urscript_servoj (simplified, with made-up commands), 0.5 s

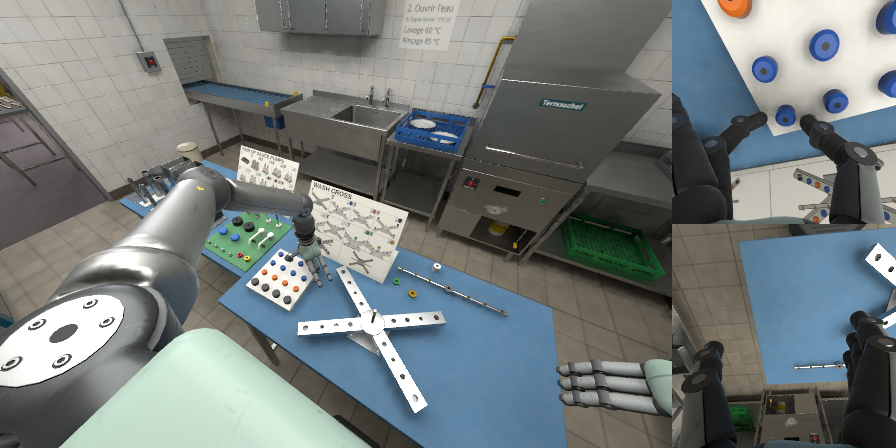R joints 139 62 -133 131 -78 17 62, 396 -323 336, 0 0 -100, 0 100 0, 126, tips 0 -75 145, 23 74 147, 0 74 147, -23 74 147. L joints 81 48 -119 72 -53 8 3, 540 398 39, -2 -7 -100, 41 91 -7, 34, tips 0 26 144, 23 -101 131, 0 -25 146, -23 -101 131. Torso joints 915. Base. Head 30 43. Camera 126 41 786, 63 37 -69, 50 -86 0
right: servoj([2.4293, 1.0893, -2.3283, 2.2944, -1.3584, 0.2908, 1.0896])
right: rq_move(0)
right: set_thumb([0.000, -0.075, 0.145])
right: set_index([0.023, 0.074, 0.147])
right: set_middle([0.000, 0.074, 0.147])
right: set_ring([-0.023, 0.074, 0.147])
left: servoj([1.4084, 0.8369, -2.0789, 1.2627, -0.9201, 0.1448, 0.0593])
left: rq_move(187)
left: set_thumb([0.000, 0.026, 0.144])
left: set_index([0.023, -0.101, 0.131])
left: set_middle([0.000, -0.025, 0.146])
left: set_ring([-0.023, -0.101, 0.131])
set_torso([0.915])
set_base([0.000, 0.000, 0.0000])
set_head([0.5281, 0.7567])

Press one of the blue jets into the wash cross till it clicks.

right: servoj([2.4233, 1.0799, -2.3276, 2.2845, -1.3542, 0.2932, 1.0879])
left: servoj([1.3845, 0.8171, -2.0801, 1.2265, -0.9036, 0.1581, 0.0501])
left: rq_move(184)
left: set_thumb([0.000, 0.027, 0.145])
left: set_index([0.023, -0.103, 0.129])
left: set_middle([0.000, -0.026, 0.146])
left: set_ring([-0.023, -0.103, 0.129])
